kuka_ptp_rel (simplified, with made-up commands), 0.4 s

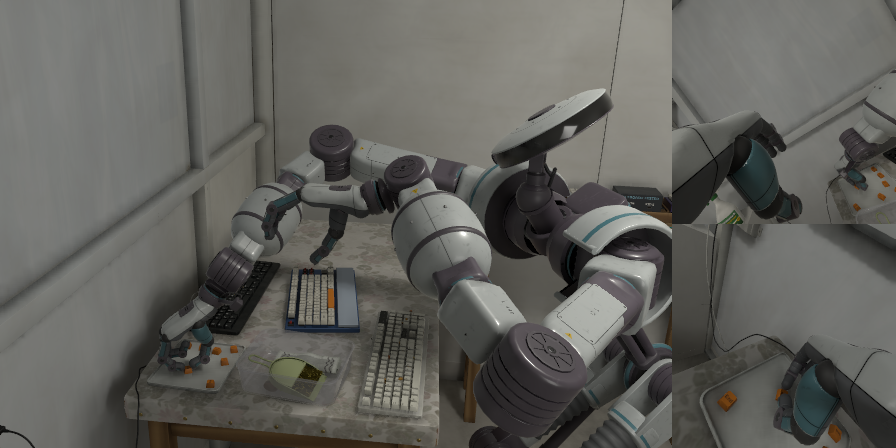R joints -39 140 54 92 64 -42 69, 895 -210 12, -1 0 -100, 100 2 -1, 1, tips 24 40 134, 28 69 136, 9 54 91. L joints 127 43 -66 132 44 -81 67, 677 -2 384, 49 -19 -85, -80 30 -52, 77, tips 21 -9 153, 30 -107 154, 6 -107 154. Torso joints 289. Base. Camera 925 1209 873, -25 -91 -34, -97 26 1

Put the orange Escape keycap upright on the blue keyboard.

R: PTP_REL {A1 0.74, A2 -0.38, A3 -0.07, A4 0.77, A5 -0.37, A6 -0.50, A7 0.22}
R: GRIP(0.0)
R: SET_middle({middle_x 0.0, middle_y 0.3, middle_z -3.1})
L: PTP_REL {A1 0.03, A2 0.00, A3 0.02, A4 0.05, A5 0.02, A6 -0.04, A7 0.02}
L: GRIP(77.8)
